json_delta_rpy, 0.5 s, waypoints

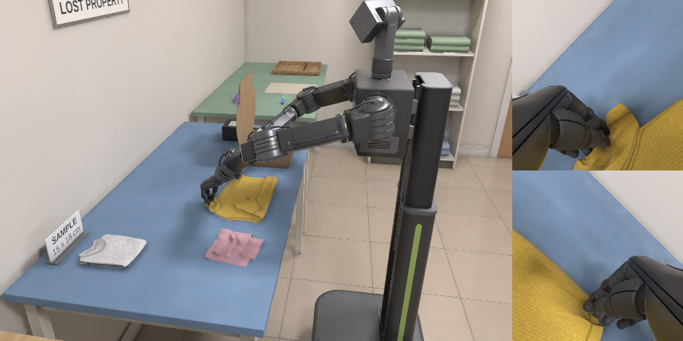R 576 -178 15, 1 0 -100, 99 -14 1, 0, tips 12 42 104, 18 38 104, 5 40 105, -10 38 102, -23 40 92. L 628 44 19, 2 0 -100, -100 0 -2, 0, tips 12 -36 105, 18 -44 106, 2 -40 105, -11 -38 102, -23 -40 92. Base. Camera 183 1440 821, 17 -89 -42, -98 -19 -1

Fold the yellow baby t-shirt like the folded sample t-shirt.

{"right": {"position": {"x": -3.8, "y": 0.0, "z": 10.2}, "rotation": {"roll": -0.1, "pitch": -2.9, "yaw": 0.5}, "thumb": {"thumb_x": 6.1, "thumb_y": 34.1, "thumb_z": -21.7}, "index": {"index_x": -3.3, "index_y": -18.7, "index_z": -10.7}, "middle": {"middle_x": -1.0, "middle_y": -9.5, "middle_z": -5.5}, "ring": {"ring_x": 0.0, "ring_y": -0.1, "ring_z": 0.0}, "little": {"little_x": 0.1, "little_y": 0.0, "little_z": 0.0}}, "left": {"position": {"x": -12.5, "y": -0.1, "z": 26.8}, "rotation": {"roll": 0.0, "pitch": -2.7, "yaw": 0.1}, "thumb": {"thumb_x": 6.9, "thumb_y": -40.5, "thumb_z": -24.3}, "index": {"index_x": -3.7, "index_y": 24.6, "index_z": -13.2}, "middle": {"middle_x": 2.5, "middle_y": 11.1, "middle_z": -6.0}, "ring": {"ring_x": 0.0, "ring_y": 0.1, "ring_z": 0.0}, "little": {"little_x": -0.1, "little_y": 0.1, "little_z": 0.0}}, "base": {"forward": 0.1, "left": -0.1, "turn_left": 0.0}}
